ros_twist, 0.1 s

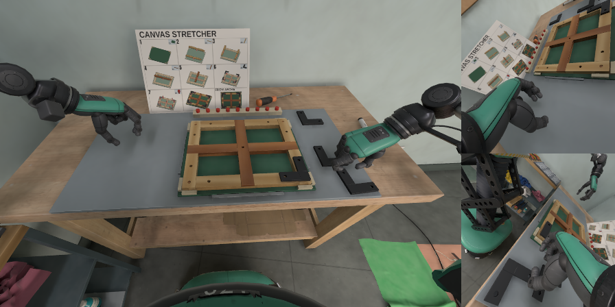R 371 -339 68, 0 0 -100, -7 100 0, 23, tips 17 20 106, 17 73 107, 6 43 74, -10 40 66, -22 39 59. L 475 262 125, -1 -1 -100, -70 71 0, 41, tips 15 -18 124, 24 -74 125, 6 -75 126, -10 -40 66, -21 -39 59. Base. Head -3 46. Camera 113 -5 463, 64 -4 -77, -5 -100 0

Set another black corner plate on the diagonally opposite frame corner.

right_twist: {linear: {x: -0.019, y: -0.053, z: -0.088}, angular: {x: -0.04, y: -0.01, z: 0.05}}
right_gripper: {position: 0.023}
right_thumb: {thumb_x: 0.000, thumb_y: 0.000, thumb_z: 0.000}
right_index: {index_x: 0.000, index_y: 0.000, index_z: 0.000}
right_middle: {middle_x: 0.000, middle_y: 0.000, middle_z: 0.000}
right_ring: {ring_x: 0.000, ring_y: 0.000, ring_z: 0.000}
right_little: {little_x: 0.000, little_y: 0.000, little_z: 0.000}
left_twist: {linear: {x: 0.000, y: 0.000, z: 0.000}, angular: {x: 0.00, y: 0.00, z: 0.00}}
left_gripper: {position: 0.041}
left_thumb: {thumb_x: 0.000, thumb_y: 0.000, thumb_z: 0.000}
left_index: {index_x: 0.000, index_y: 0.000, index_z: 0.000}
left_middle: {middle_x: 0.000, middle_y: 0.000, middle_z: 0.000}
left_ring: {ring_x: 0.000, ring_y: 0.000, ring_z: 0.000}
left_little: {little_x: 0.000, little_y: 0.000, little_z: 0.000}
cmd_vel: {linear: {x: 0.000, y: 0.000}, angular: {z: 0.00}}
head: {pan: 0.00, tilt: 0.00}
